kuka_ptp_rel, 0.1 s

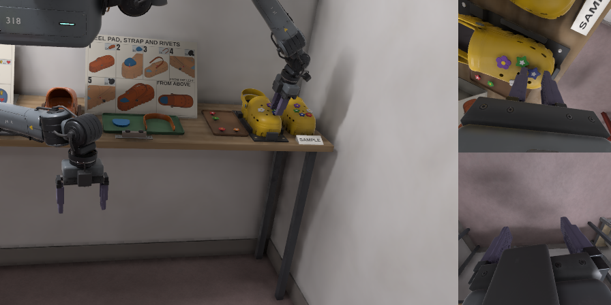R joints 10 -9 -42 88 0 -102 43, 386 70 -16, 0 0 -100, 0 -100 0, 94. L joints -16 114 -73 76 -18 41 -1, 32 799 112, -25 -6 -97, 97 6 -25, 28. Torso joints 430. Base. Camera 1502 -79 657, -82 40 -40, 38 92 14

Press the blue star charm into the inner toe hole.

; hold
